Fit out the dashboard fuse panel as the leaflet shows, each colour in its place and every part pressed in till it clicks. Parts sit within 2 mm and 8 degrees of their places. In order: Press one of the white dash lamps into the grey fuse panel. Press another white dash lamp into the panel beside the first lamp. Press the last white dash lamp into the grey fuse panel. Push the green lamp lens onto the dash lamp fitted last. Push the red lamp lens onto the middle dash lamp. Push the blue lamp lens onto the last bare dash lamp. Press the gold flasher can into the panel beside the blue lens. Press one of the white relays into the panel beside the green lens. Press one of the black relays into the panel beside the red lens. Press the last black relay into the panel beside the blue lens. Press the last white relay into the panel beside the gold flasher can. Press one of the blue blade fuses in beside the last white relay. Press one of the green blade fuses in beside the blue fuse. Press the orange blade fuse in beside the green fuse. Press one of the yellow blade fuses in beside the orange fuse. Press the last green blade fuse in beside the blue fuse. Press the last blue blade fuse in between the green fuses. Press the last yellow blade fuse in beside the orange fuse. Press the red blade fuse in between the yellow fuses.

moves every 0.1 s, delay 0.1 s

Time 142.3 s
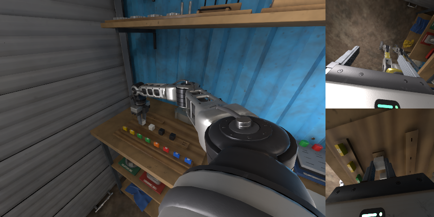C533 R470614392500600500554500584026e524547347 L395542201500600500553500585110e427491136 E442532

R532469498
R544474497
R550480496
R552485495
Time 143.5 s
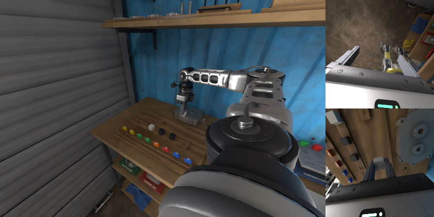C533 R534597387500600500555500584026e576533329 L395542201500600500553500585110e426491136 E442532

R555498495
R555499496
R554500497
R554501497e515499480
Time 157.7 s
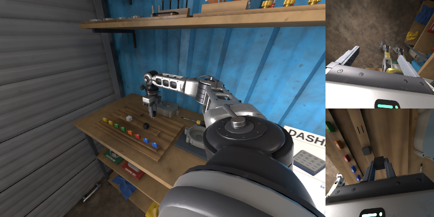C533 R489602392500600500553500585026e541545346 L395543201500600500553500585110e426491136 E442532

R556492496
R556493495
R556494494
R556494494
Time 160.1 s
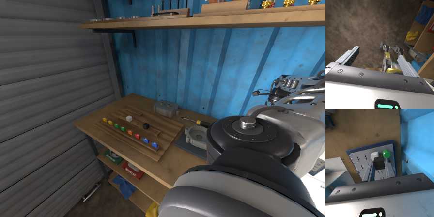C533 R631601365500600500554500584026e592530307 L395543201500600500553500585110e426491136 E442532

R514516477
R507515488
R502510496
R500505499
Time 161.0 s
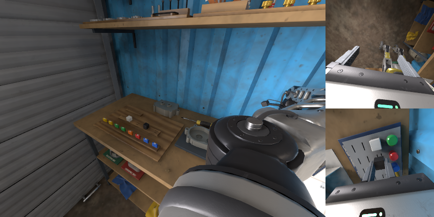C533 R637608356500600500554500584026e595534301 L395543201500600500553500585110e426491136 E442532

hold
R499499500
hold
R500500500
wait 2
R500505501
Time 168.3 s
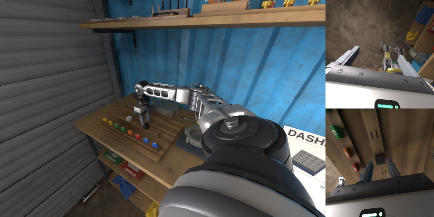C533 R474613386500600500553500585039e534552346 L395543201500600500553500585110e426491136 E442532

hold
hold
R501506500
R502513499
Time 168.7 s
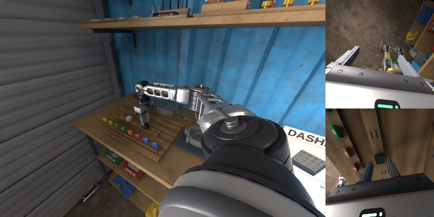C533 R475614386500600500553500585039e534552346 L395543201500600500553500585110e426491136 E442532

R501516499
R500515500
R500510500
R501505500
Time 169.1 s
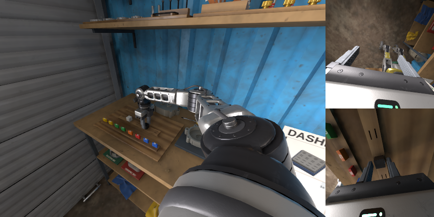C533 R475620386500600500553500585039e533554345 L395543201500600500553500585110e426491136 E442532

hold
hold
R500500500500500500461
hold
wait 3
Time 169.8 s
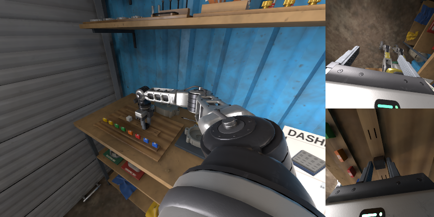C533 R475620386500600500553500585039e533555345 L395543201500600500553500585110e426491136 E442532

hold
R500499500
R500493500
R501487501
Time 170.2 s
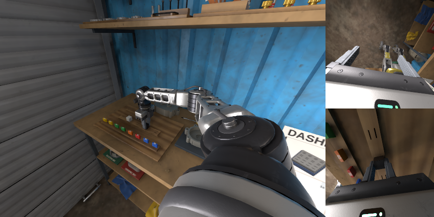C533 R475619386500600500553500585026e534554345 L395543201500600500553500585110e426491136 E442532

R509480501
R520476500
R534479500
R545485500
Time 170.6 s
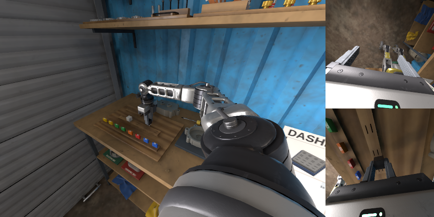C533 R481611386500600500553500585026e538551345 L395543201500600500553500585110e426491136 E442532

R550489500
R550491500
R550492500
R551493501
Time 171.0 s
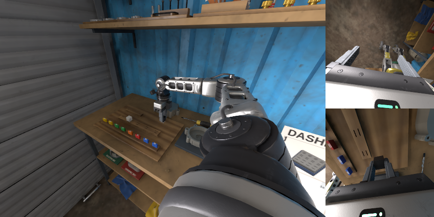C533 R506606386500600500553500585026e560539340 L395543201500600500553500585110e426491136 E442532

R551494501
R551494500
R551494500
R551495500e520483483
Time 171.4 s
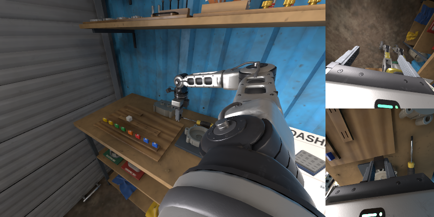C533 R528603386500600500553500585026e571528332 L395543201500600500553500585110e426491136 E442532

R551496501500501499500
R551496501
R551496500
R551495500
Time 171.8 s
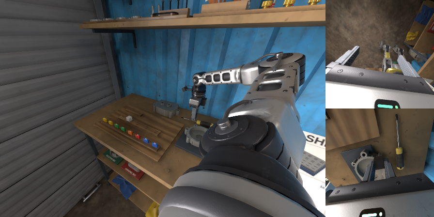C533 R550602386500600500554500584026e578522325 L395543201500600500553500585110e426491136 E442532

R551496501
R551496501
R550496500
R549497500
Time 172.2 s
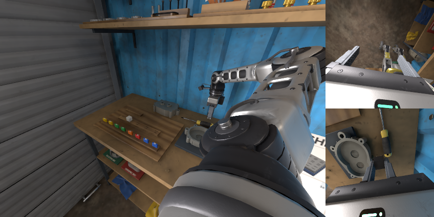C533 R570600387500600500554500584026e581520321 L395543201500600500553500585110e426491136 E442532

R540498500500501500500
R530498501e504506497
R521499500
R514499500
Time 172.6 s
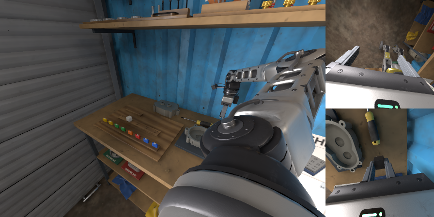C533 R587599387500600500554500584026e583521318 L395543201500600500553500585110e426491136 E442532

R507499500
hold
hold
B499500500
B494500500
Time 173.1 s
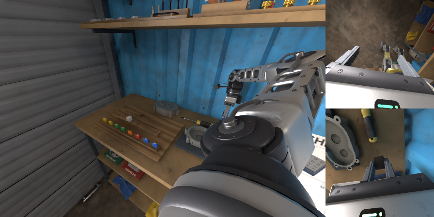C533 R589599387500600500554500584026e583521318 L395543201500600500553500585110e426491136 E442532

B483500500
B470500501
B458500501
B449500501
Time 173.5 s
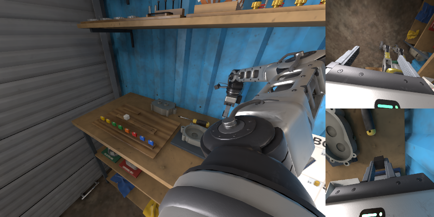C533 R589599386500600500554500584026e584521318 L395543201500600500553500585110e427491136 E442532

B442500501
B438500502
B436500502
B437500502
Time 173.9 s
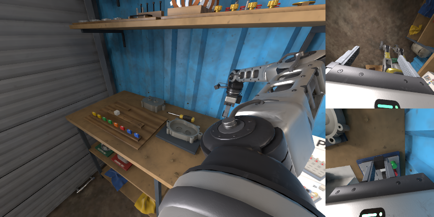C533 R589599387500600500554500584026e583521318 L395543201500600500553500585110e426491136 E442532

B441500501
B447500501
B455500501
B465500501
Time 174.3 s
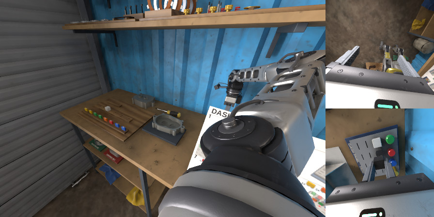C533 R589599387500600500554500584026e583521319 L395543201500600500553500585110e426491136 E442532

B477500501
B489500500
hold
hold
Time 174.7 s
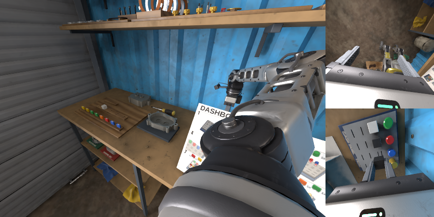C533 R589599387500600500554500584026e583521318 L395543201500600500553500585110e426491136 E442532

hold
hold
hold
hold
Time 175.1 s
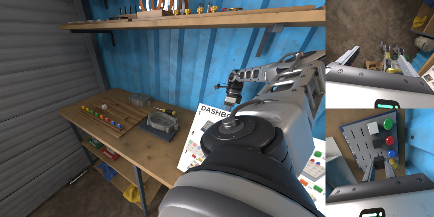C533 R589599387500600500554500584026e583521318 L395543201500600500553500585110e426491136 E442532

R501503499
R502508499
R502515499
R501519499500501500500
R501516499
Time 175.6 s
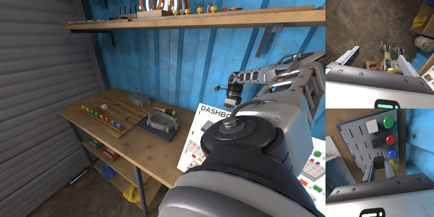C533 R589603386500600500554500584026e583523319 L395543201500600500553500585110e426491136 E442532

R501511500
R500506500
R500503500
hold
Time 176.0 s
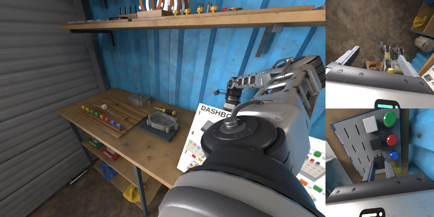C533 R590608386500600500555500583026e582525320 L395543201500600500553500585110e426491136 E442532

hold
hold
hold
R500506500
R500512499
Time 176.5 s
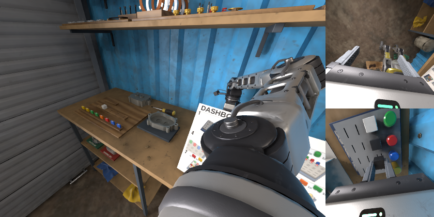C533 R590608386500600500555500583026e583525320 L395543201500600500553500585110e426491136 E442532

R500512500
R501508500
R500508500
R500510500
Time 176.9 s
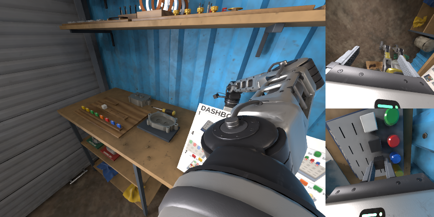C533 R590613386500600500555500583026e582526322 L395543201500600500553500585110e426491136 E442532

R500511500
R500512500
R499512500
R499509500
